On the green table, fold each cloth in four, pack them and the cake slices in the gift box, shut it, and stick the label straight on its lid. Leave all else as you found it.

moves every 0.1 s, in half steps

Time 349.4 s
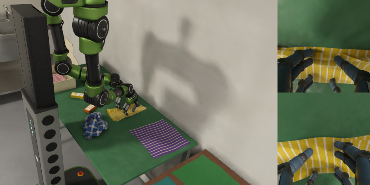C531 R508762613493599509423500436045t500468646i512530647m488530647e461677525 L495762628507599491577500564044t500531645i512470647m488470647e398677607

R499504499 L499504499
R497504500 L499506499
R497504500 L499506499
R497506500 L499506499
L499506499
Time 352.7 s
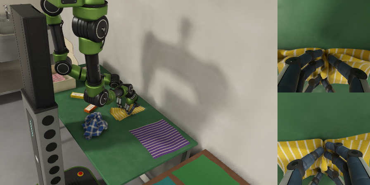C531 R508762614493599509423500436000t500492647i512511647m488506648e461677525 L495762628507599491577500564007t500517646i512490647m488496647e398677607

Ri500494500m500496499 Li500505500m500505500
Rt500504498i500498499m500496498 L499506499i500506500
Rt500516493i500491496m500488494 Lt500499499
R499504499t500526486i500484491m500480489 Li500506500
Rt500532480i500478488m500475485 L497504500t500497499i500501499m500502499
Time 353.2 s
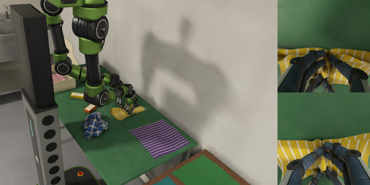C531 R508762614493599509423501436000t500494646i512508646m488506648e461677525 L495762628507599491577500564004t500519646i512496647m488499647e398677607

Ri500479489 Lt500486495i500508496m500510495
Rt500528482 L497504500t500476489i500515491m500518490
R499506496i500481490 L497504500t500470483i500521487m500523486
Li500520488
R499504496 Lt500474485i500519489
L497506500t500474486
hold
R497506497
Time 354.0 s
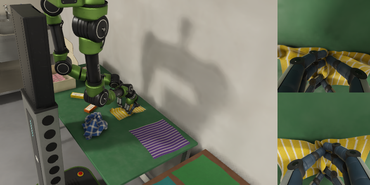C531 R508762614493599509423501436000t500495645i512507645m488505647e461677525 L495762628507599491577500564000t500514644i512498645m488499647e398677607

L497504500
R497504497
hold
L497506500
hold
hold
L497504500
R499506496
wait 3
R497494497 L497494500
R497482497 L497482500
R499462496 L497462500
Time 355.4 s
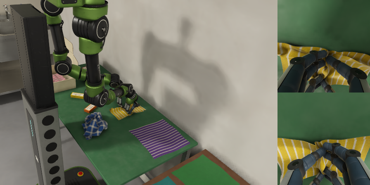C531 R508761614493599509423500436000t500497644i512506645m488504647e461677525 L495761628507599491577500564000t500513644i512499645m488499646e398677607

R499446496 L497446500i500518490
R497436497 L499436499t500476487
R497434497 L499434499
R497434497 L499434499
R499434496499500501500 L499434499
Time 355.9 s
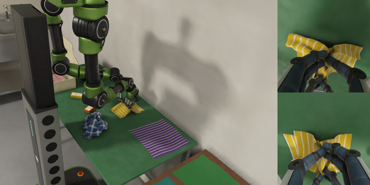C531 R507749613493599509423501436000t500497644i512506645m488504647e459677521 L495749628507599491577500564000t500512643i512499645m488500646e394677606

R499434496 L499434499
R497434497 L499432499
R497434497 L497432497
R496434496 L496432496
R496434496 L496434496
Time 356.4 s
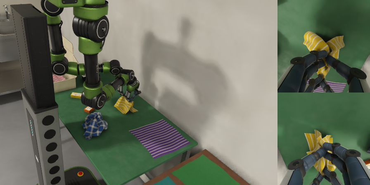C531 R507735613492599509423500436000t500497644i512506645m488504647e458677520 L495735628507599491577500564000t500512643i512499645m488500646e392677606

R495434494 L495434494500502500500
R495434494499502499500 L495434494
R493434493 L495434494500504500500
R492434491500504500500 L493434493
R492436488499504501500 L493434490500504500500
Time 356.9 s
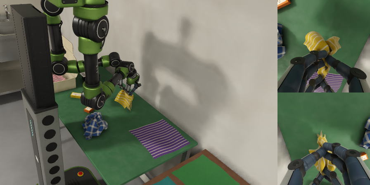C531 R506721612493599509423500437000t500497644i512506645m488504647e458677519 L494721627507599491578500563000t500512643i512499645m488500646e392677606

R489436485499504501500 L492434488500504500500
R489436485500504500500 L491436487500504500500
R488436484500504500500 L489436485500504500500
R487438482500504500500 L489438485501504501500
R488446484 L491446487
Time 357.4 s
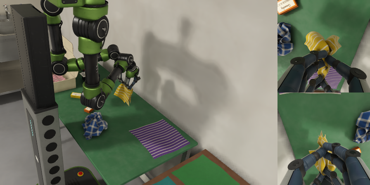C531 R504707609493599509421500439000t500497644i512506645m488504647e458677519 L493708624507599491580499560000t500512643i512499645m488500646e393677606

R491458487 L492458488499502501500
R493476493499502501500 L493474493499502501500
hold
L499496499
R499498499
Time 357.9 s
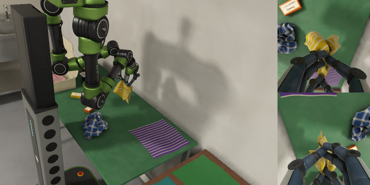C531 R503702607493599509420499440000t500497644i512506645m488504647e458677519 L492702623506599491580500559000t500512643i512499645m488500646e394677606

hold
hold
hold
hold
hold
hold
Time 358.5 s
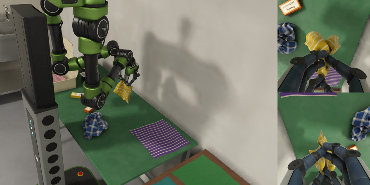C531 R503702607493599509420499440000t500497644i512506645m488504647e458677519 L492702623506599491580500559000t500512643i512499645m488500646e394677606

B498501500
B492505500
B484511500
B477516500
R486496499500500497500 B470520501
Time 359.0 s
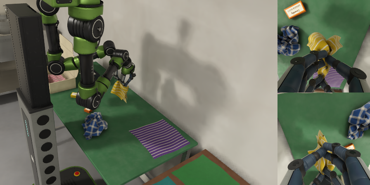C531 R495702607492599509420499440000t500497644i512506645m488504647e450677519 L483702622506599491580501559000t500512643i512499645m488500646e387677605

B462525501
R494498500 B456529500
B452532500
B449535501
B446537501
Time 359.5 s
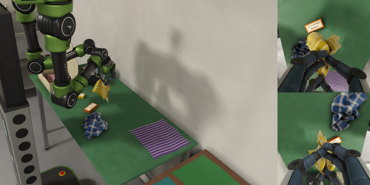C531 R463702606493599509420500440000t500497644i512506645m488504647e421677518 L452702621506599491580500560000t500512643i512499645m488500646e358677604

B443538501
B442538501
B443538501
B444538500
B446536500
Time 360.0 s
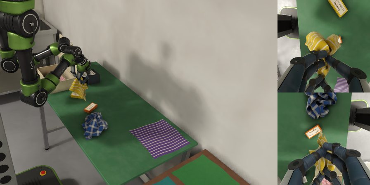C531 R429702604493599509420500440000t500497644i512506645m488504647e384677516 L418702620506599491580500560000t500512643i512499645m488500646e320677602

B450533501
B455530501
B460527501
B466523500
B473518500
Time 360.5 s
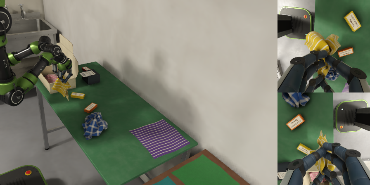C531 R398702603493599509420500440000t500497644i512506645m488504647e356677515 L387702618507599491580500560000t500512643i512499645m488500646e292677601

B481513500
B488508501
B495504500
B499506500
B501514500
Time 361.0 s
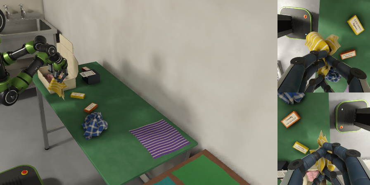C531 R393702604493599509420500440000t500497644i512506645m488504647e348677515 L382702619506599491580500560000t500512643i512499645m488500646e284677601

B501525500
B500535500
B500544500
B500551500
B500556501
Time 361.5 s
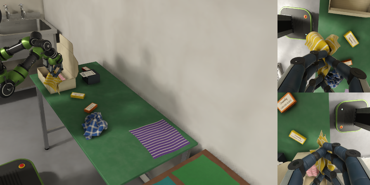C531 R379702622493599509420500440000t500497644i512506645m488504647e337677531 L368702638506599491580500560000t500512643i512499645m488500646e272677617

B500560501
B500562500
B500563500
B500562500
B500559500
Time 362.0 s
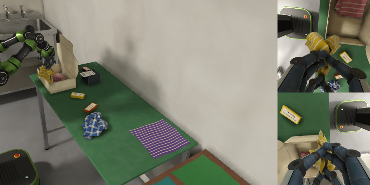C531 R361702647493599509420500440000t500497644i512506645m488504647e317677558 L350702662506599491580500560000t500512643i512499645m488500646e252677644

B500555501
B500550501
B500542500
B500533500
B500524500
